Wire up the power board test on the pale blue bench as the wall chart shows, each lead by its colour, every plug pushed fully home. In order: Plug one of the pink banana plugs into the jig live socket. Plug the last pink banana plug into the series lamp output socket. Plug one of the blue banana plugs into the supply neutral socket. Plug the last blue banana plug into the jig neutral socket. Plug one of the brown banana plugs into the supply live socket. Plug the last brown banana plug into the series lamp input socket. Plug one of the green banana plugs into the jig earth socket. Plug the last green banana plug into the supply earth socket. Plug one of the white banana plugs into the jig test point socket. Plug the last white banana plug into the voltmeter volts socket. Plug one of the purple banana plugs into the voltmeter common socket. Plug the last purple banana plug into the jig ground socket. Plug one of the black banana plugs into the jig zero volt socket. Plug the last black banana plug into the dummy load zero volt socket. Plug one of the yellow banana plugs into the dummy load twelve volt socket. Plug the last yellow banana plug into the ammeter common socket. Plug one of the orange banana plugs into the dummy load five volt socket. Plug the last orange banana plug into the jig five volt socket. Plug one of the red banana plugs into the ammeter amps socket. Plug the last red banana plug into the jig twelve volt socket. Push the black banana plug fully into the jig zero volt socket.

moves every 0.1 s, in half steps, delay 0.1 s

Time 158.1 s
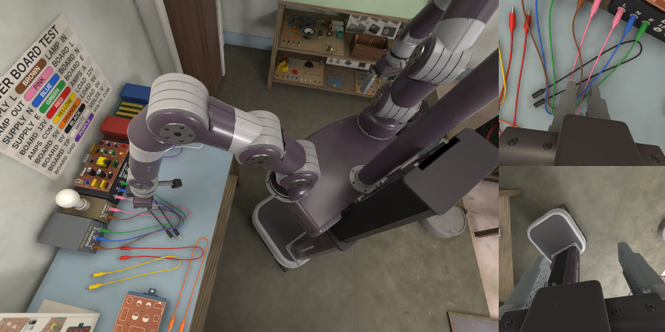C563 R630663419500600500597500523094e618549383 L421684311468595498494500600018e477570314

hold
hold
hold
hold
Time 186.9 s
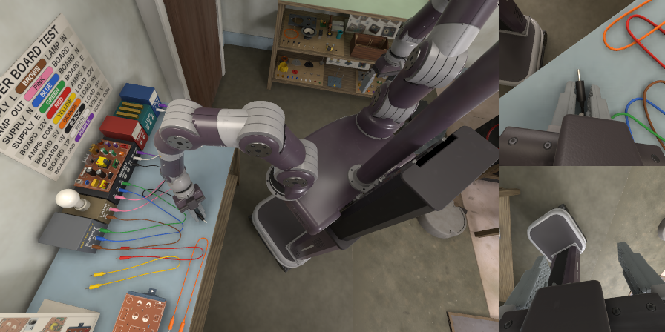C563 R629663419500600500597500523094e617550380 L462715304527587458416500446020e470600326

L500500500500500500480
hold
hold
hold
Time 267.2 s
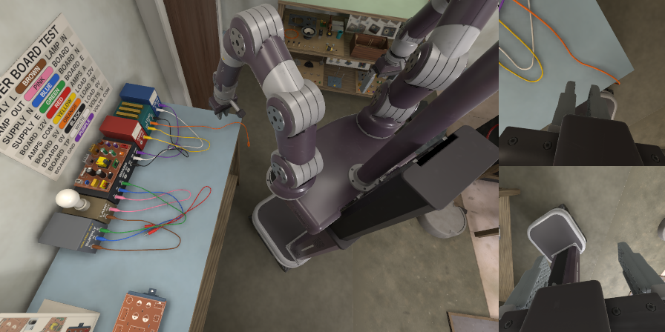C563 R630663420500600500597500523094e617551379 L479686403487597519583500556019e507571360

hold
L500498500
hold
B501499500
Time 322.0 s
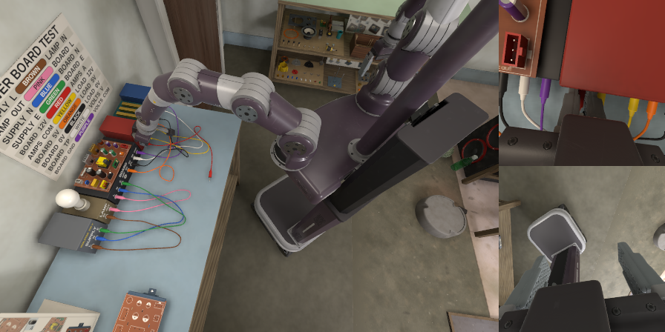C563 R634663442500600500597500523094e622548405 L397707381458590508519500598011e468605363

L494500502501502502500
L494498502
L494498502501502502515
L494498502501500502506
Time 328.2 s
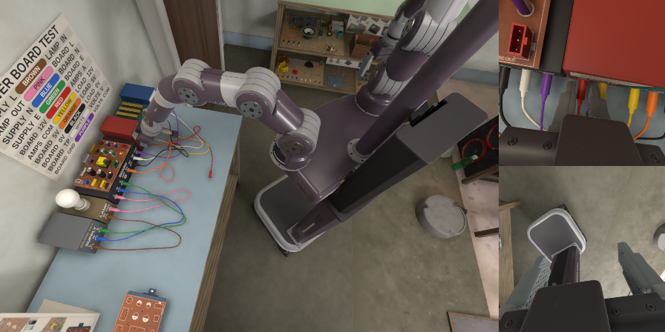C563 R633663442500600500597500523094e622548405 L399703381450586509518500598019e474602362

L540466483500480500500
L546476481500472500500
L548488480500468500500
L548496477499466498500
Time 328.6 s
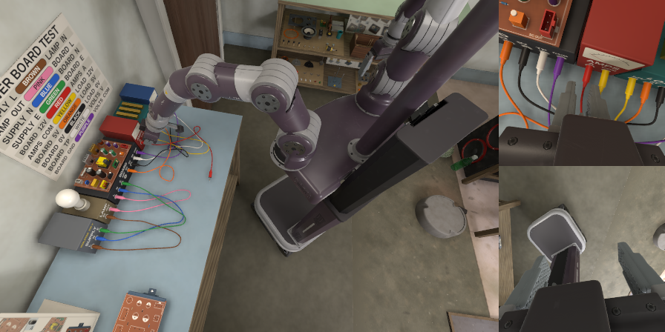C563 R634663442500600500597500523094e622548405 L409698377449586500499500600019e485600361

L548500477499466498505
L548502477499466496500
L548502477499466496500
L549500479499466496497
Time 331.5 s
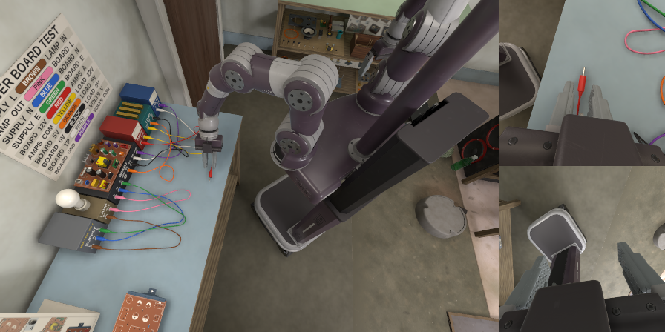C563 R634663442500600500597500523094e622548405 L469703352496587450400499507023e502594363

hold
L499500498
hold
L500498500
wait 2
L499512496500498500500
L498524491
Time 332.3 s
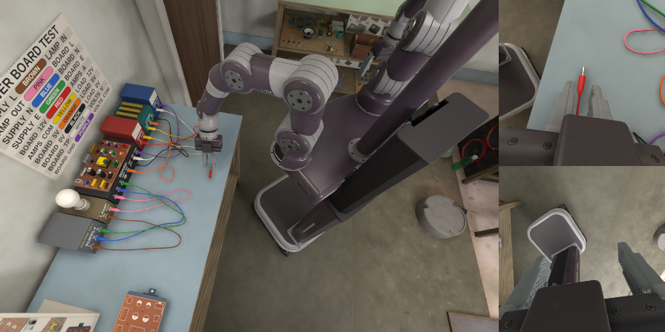C563 R634663442500600500597500523094e622548405 L469703352496587450400499507023e501595363

L498534488500498500500
L498540488500498500500
L498536494
L499526498
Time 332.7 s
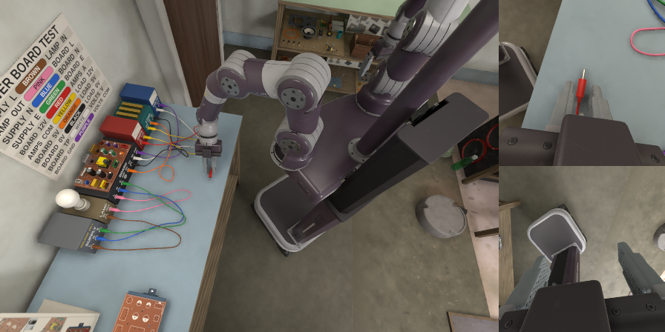C563 R634663442500600500597500523094e622548405 L468712350498586450400500505023e498601364

L502514499
L502506499
hold
hold
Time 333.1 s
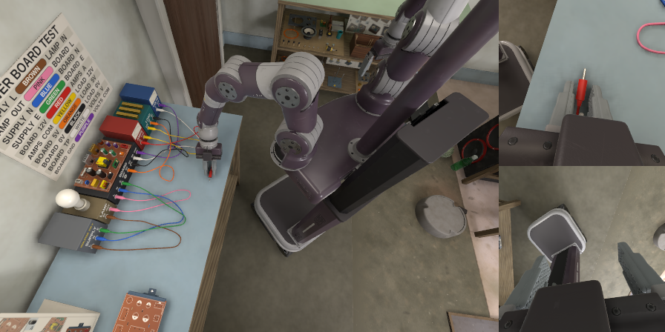C563 R634663442500600500597500523094e622548405 L468715350497587450400500505023e497603364

hold
L500500500500500500477
hold
hold
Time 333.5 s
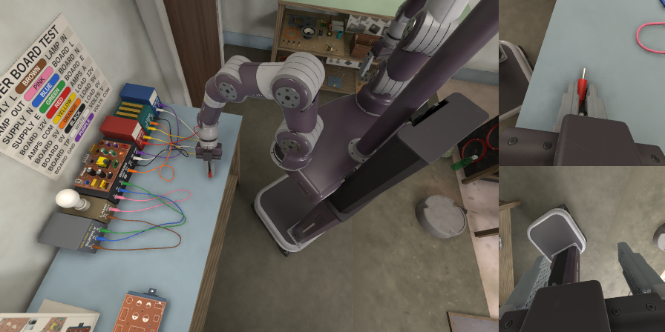C563 R634663442500600500597500523094e622548405 L468715350497587450400499505011e497603364

hold
L502498499
L502494499
L502492499
L502494499
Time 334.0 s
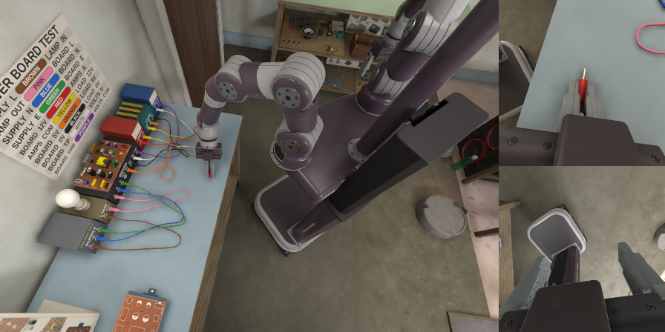C563 R634663442500600500597500523094e622548405 L468714350497587450400500505011e498602364

hold
L500498500
hold
L500490503
L502472509
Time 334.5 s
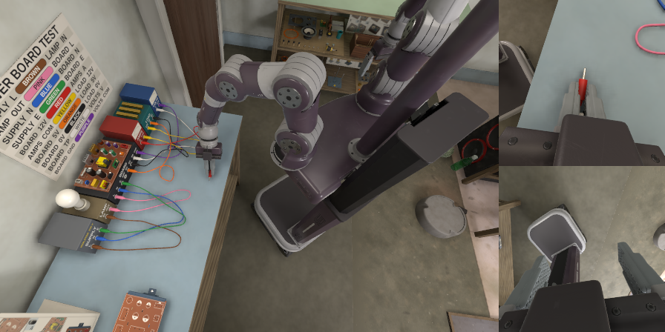C563 R633663442500600500597500523094e622548405 L468713350497587450400500505011e498601364

L502456512500506500500
L499444508500518500500
L497440505499528498500
L497446500499532498500
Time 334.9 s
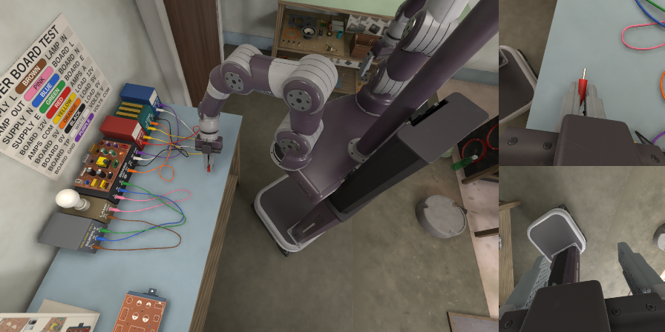C563 R634663442500600500597500523094e622548405 L468700352489587451402499521011e504592363

Re500502500 L493456495500534497500e518454488
Re500502500 L488462492501536494500e510456490
Re500502500 L484468492501536492500e501462489
L478474492501534489500
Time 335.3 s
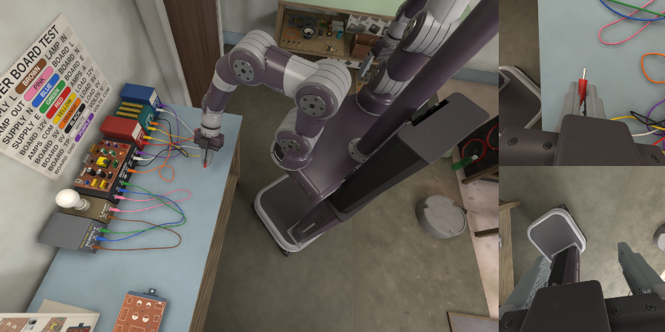C563 R634663442500600500597500523094e622549405 L465693351480588456410502545011e507582360

L475482491503534488500
L474488490504534486500
L470490488507534487500
L466492489511534488500
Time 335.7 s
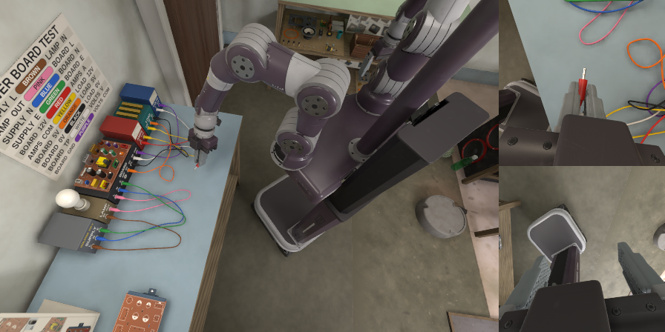C563 R634663442500600500597500523094e622549405 L458690349479592467428509569011e505578356

L464494490515532490500
L464496490515532490500
L461498490517532492500
L457500491521532494500
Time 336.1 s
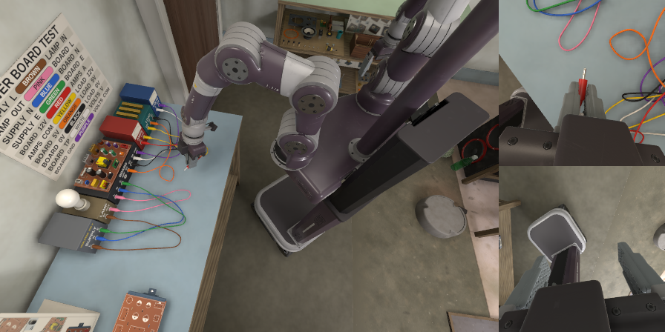C563 R634663442500600500597500523094e622549405 L451689347479596481445505584011e498574350

L453500489519532498500
L448502485516534500500
L443504486511534504500
L439504484507534509500
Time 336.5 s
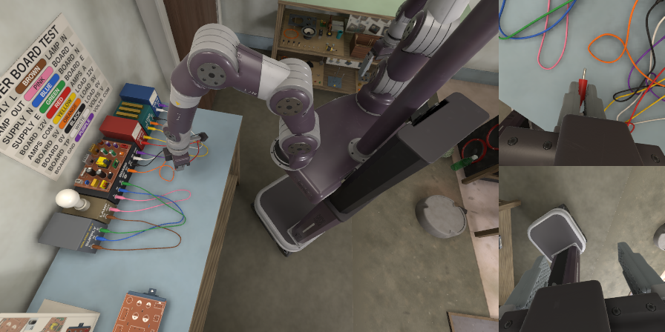C563 R633663442500600500597500523094e622549405 L439690344478597498468494594011e485573344

L436504484506534513500
L434504484502534516500
L432508488501532520500
L427512492497532522500
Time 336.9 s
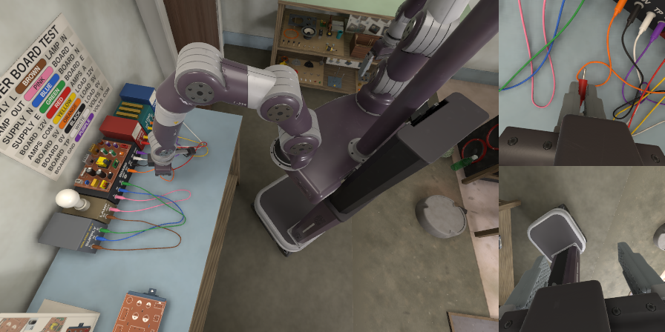C563 R633663442500600500597500523094e622549405 L424692340468594507492490599011e481580338

L421518497496532524500
L412526501496530527500
L415534506494524525500
L424540507491516520500
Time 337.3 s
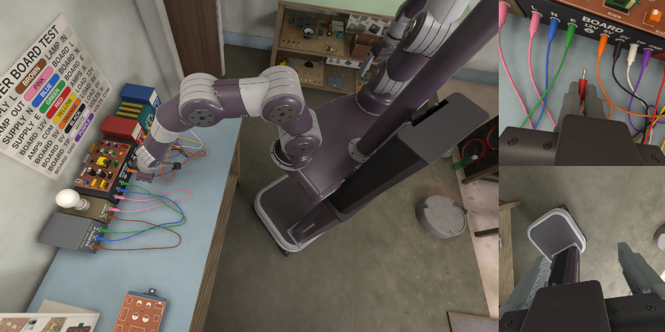C563 R633663442500600500597500523094e622549405 L406699339455588511515495599011e479596336

L442538508492510512500
L465530507
L483518508
hold
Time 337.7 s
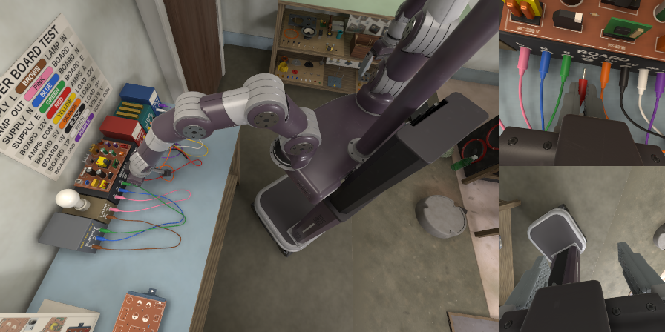C563 R633663442500600500597500523094e622549405 L397707340451586510519500598011e474606337

hold
hold
hold
L500498500
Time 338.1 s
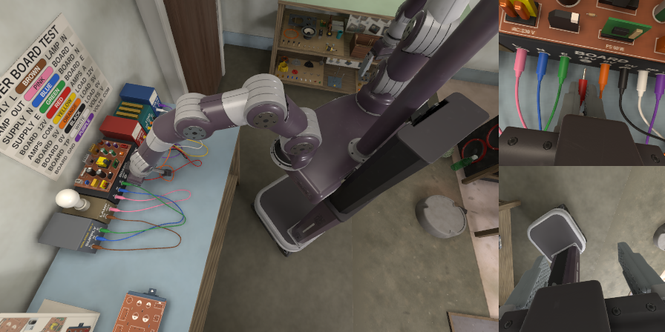C563 R633663442500600500597500523094e622549405 L397707340451586510519500598011e474606337

hold
L500498500
L496496501
L493496501
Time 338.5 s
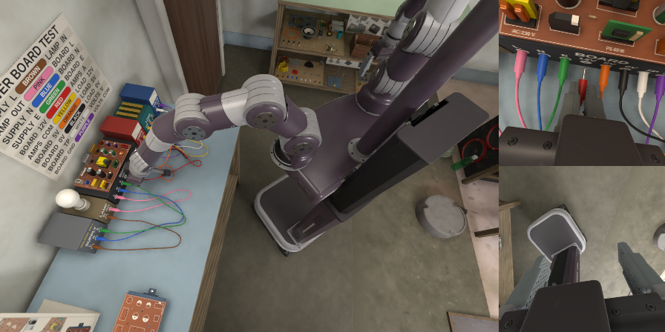C563 R633663442500600500597500523094e622549405 L396707340451586510519500598011e473607337

L491498502
L491498502
L491498502
L491496502
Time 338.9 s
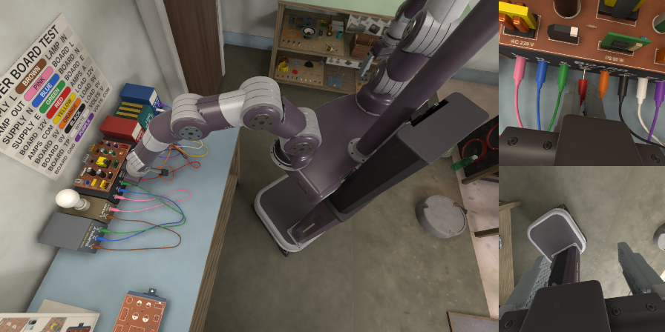C563 R633663442500600500597500523094e622549405 L394707340451586510519500598011e471607337

L488496502
L487498503
L487498503
L487498503
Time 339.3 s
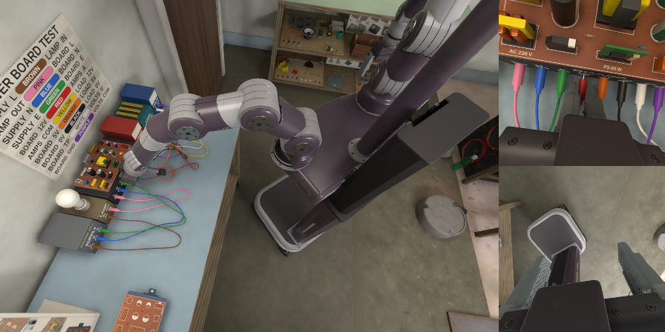C563 R634663442500600500597500523094e622549405 L392707341451587510519500598011e470607338

L486498501
L482498504
L481498502
L488498502
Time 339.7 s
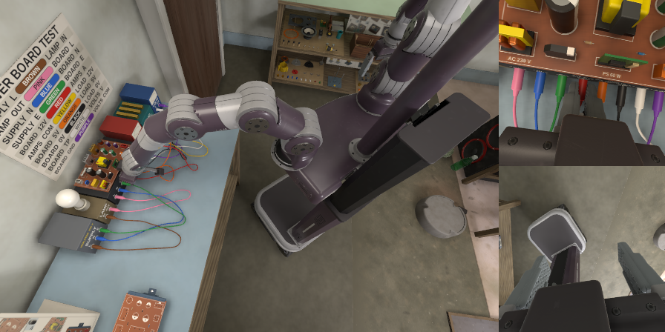C563 R634663442500600500597500523094e622549405 L391707341452587510519500598011e468608338

L496496501
L497496500
hold
hold
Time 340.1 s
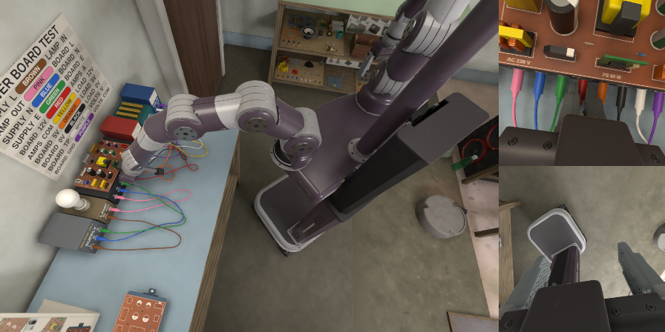C563 R633663442500600500597500523094e622549405 L391707341451587510519500598011e468608338

L500496500500500503515
L502496499500500503508
L507486499
L511470501500500500500
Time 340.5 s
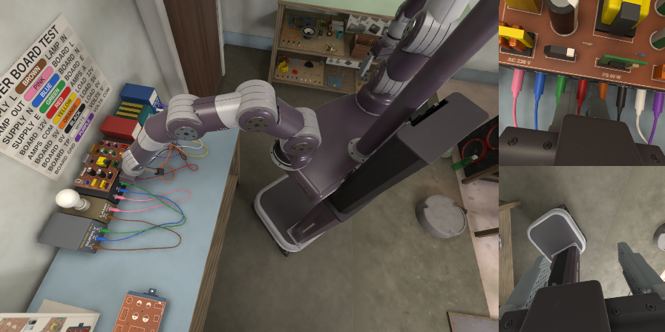C563 R633663442500600500597500523094e622549405 L391705341450586510519500598019e469607338

L518456514
L522452531500500500503
L520464548
L514480556499502498500
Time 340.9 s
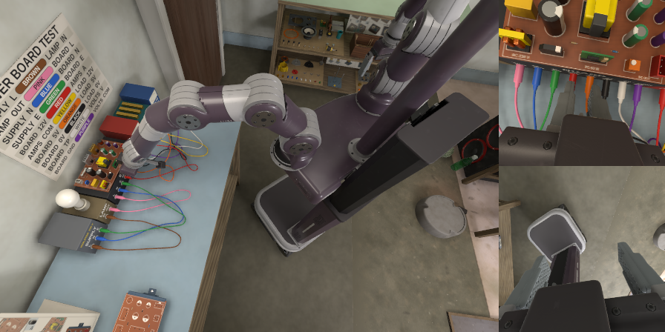C563 R634663442500600500597500523094e622549405 L395697349450586510519500598022e472598341

L509490547
L508494532
L505496516
L502496506502500499504
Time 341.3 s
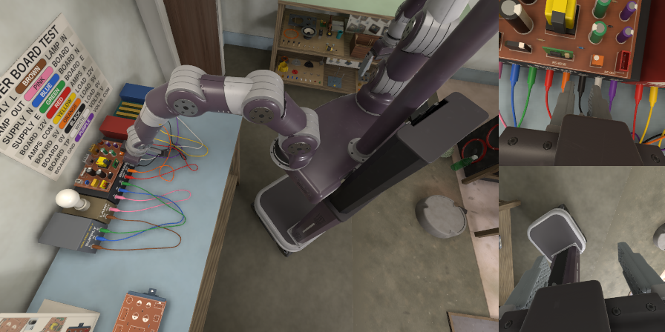C563 R633663442500600500597500523094e622549405 L396696355451586509520500598022e472595346

hold
L502498499500500500497
hold
hold
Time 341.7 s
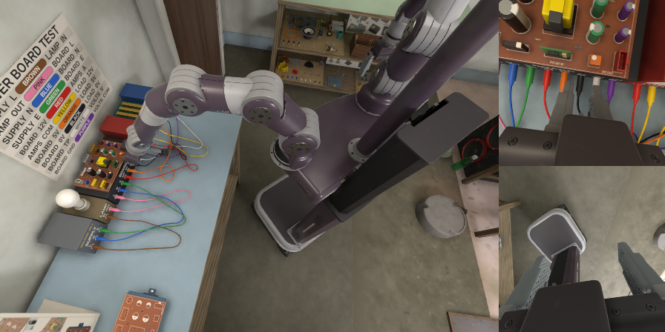C563 R633663442500600500597500523094e622549405 L396696355451587510520500598023e472595346

hold
hold
hold
L503496500
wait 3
L497510500500500500503
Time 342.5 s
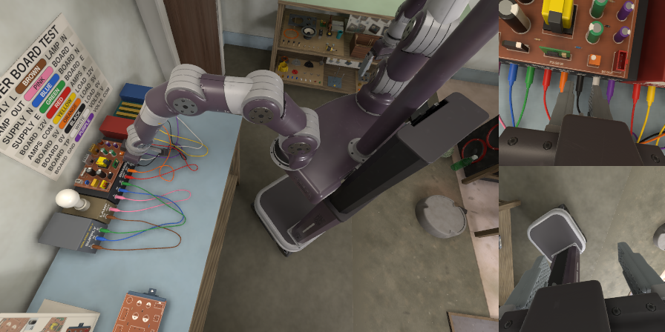C563 R633663442500600500597500523094e622549405 L396696355451587510520500598023e472595346

L493522501500498500496
L492532499
L493536501
L498532501
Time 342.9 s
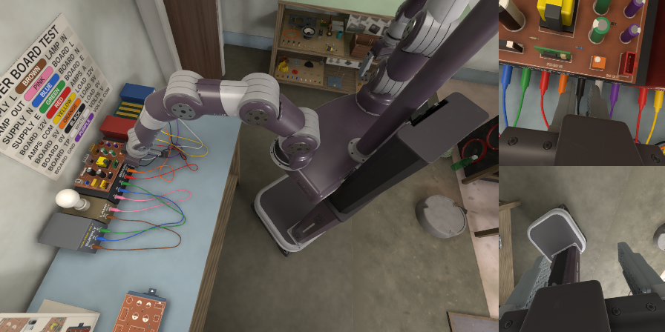C563 R633663442500600500597500523094e622549405 L394702355451587509519500598019e469601346

L501522502
L502512499
L502506499
hold
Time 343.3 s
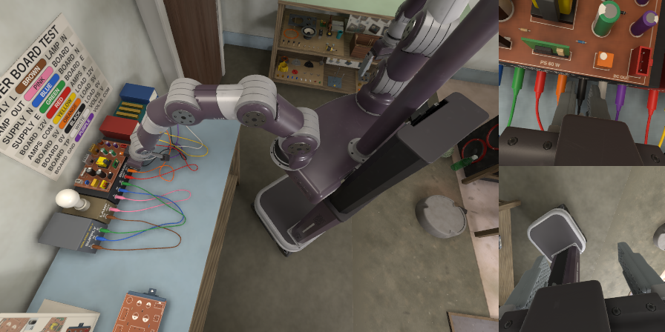C563 R633663442500600500597500523094e622549405 L394707355451587509519500598019e468605346

L503498500
L503498500500498500481
hold
hold
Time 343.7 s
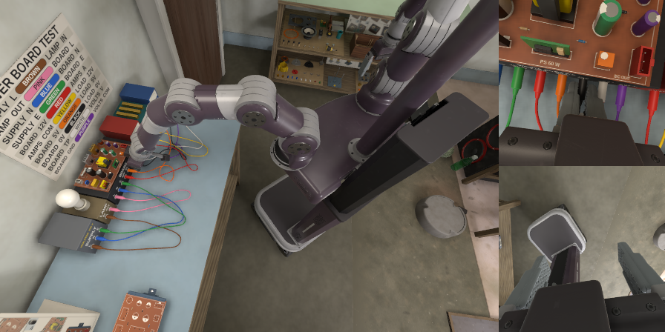C563 R633663442500600500597500523094e622549405 L394707355451587509518500598011e468604346

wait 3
L498496501
L494496502
L490496503501502502500
L484496502
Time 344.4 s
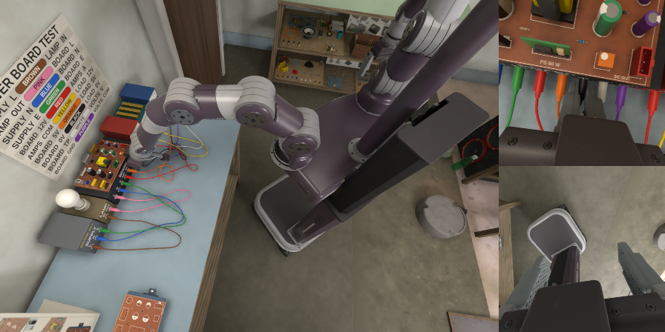C563 R634663442500600500597500523094e622549405 L394707355452587509518500598011e468605346

L484496502500500503500
L491496502
L496496501
L498496501
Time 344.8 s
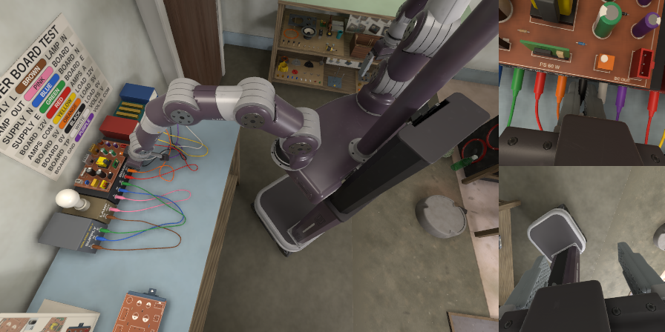C563 R634663442500600500597500523094e622549405 L393707355452587509519500598011e468605346

hold
hold
L500496500501500502514
L503494500501500502508
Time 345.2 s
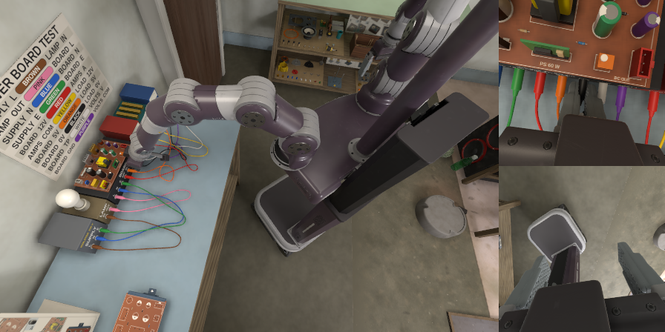C563 R633663442500600500597500523094e622549405 L393707355451587509519500598011e468605346

L509478498
L519460498500500500504
L539444497498500494500
L557434498497500487516
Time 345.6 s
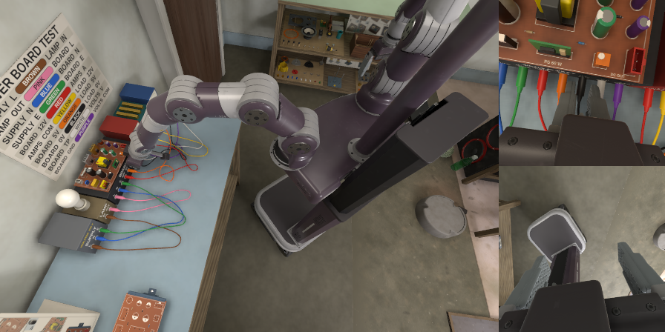C563 R633663442500600500597500523094e622549405 L397699355452587509519500598027e471596346

L578434499495502478500
L596440498495502471516
L604446496494500469500
L610454497492500468516
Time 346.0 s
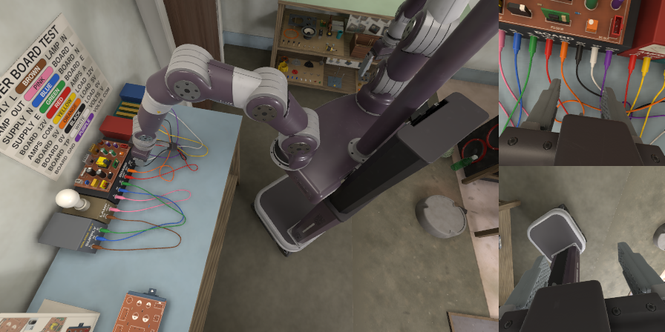C563 R633663442500600500597500523094e622549405 L414687355466594507519500598059e479577347

L612458496492500468500
L610460497494500469513
L603462498495502471500
L592466496494502474506
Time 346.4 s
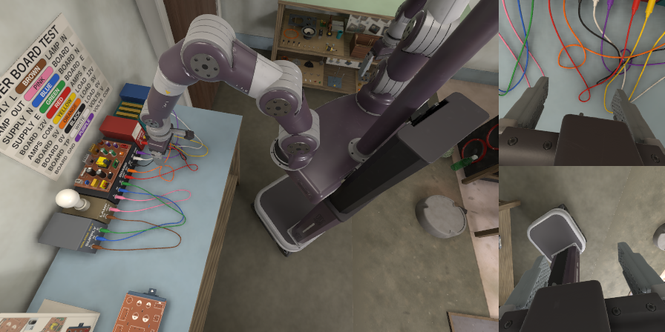C563 R633663442500600500597500523094e622549405 L437678354487599502519500598088e490566347

L569476497497500480500
L547484498498500484500
L524492499
hold
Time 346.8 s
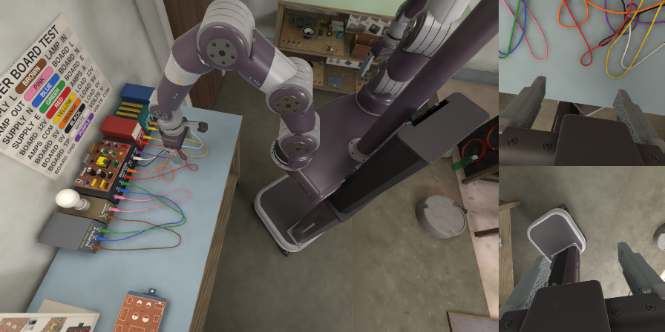C563 R634663442500600500597500523094e622549405 L450673354499600500520500598094e494562347

hold
hold
hold
hold
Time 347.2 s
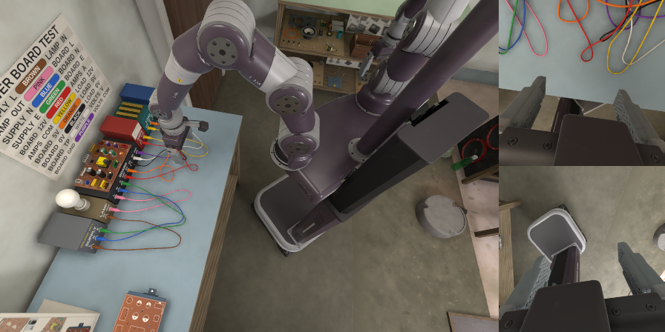C563 R633663442500600500597500523094e622549405 L450673354500600500520500598094e494562347

hold
hold
hold
hold
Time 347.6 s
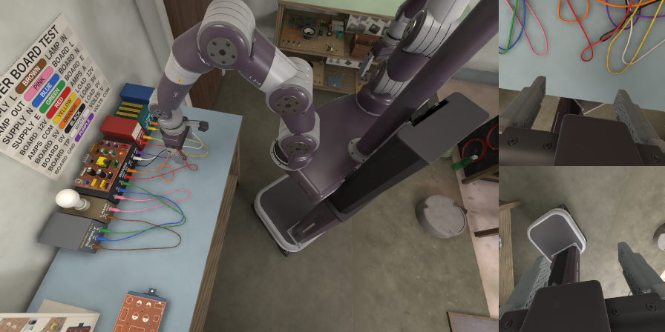C563 R633663442500600500597500523094e622549405 L450673354500600500520500598094e494562347

hold
hold
hold
hold
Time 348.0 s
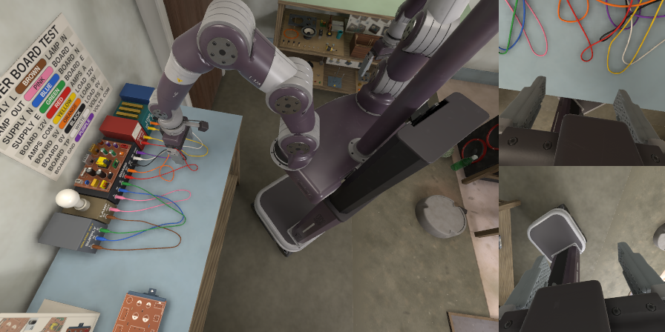C563 R633663442500600500597500523094e622549405 L450673354500600500520500598094e494562347

done
